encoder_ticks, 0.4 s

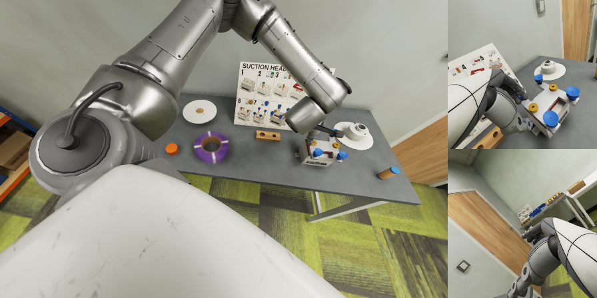R joints 164 91 113 140 -61 -89 -116, 378 -479 326, 94 30 -17, 31 -95 6, 104, tips 9 -10 133, 25 112 135, 7 113 135, -11 113 131. L joints 101 39 -102 112 -137 60 -54, 598 -10 165, 15 -29 -95, -99 -9 -12, 39, tips 14 -23 134, 26 -78 135, 7 -78 136, -11 -43 71. Torso joints 784. Base. Head 38 57. Camera 110 41 620, 43 34 -84, 62 -79 0
3918,3081,3334,3639,1355,1038,730,104,9,-10,133,25,112,135,7,113,135,-11,113,131,3192,2497,890,3319,487,2733,1430,39,14,-23,134,26,-78,135,7,-78,136,-11,-43,71,784,0,0,2048,2481,2691

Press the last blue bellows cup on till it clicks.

3918,3080,3333,3639,1355,1038,730,104,9,-10,133,25,112,135,7,113,135,-11,113,131,3170,2564,876,3351,520,2808,1531,38,14,-23,134,26,-78,135,7,-78,136,-11,-43,72,784,0,0,2048,2480,2691
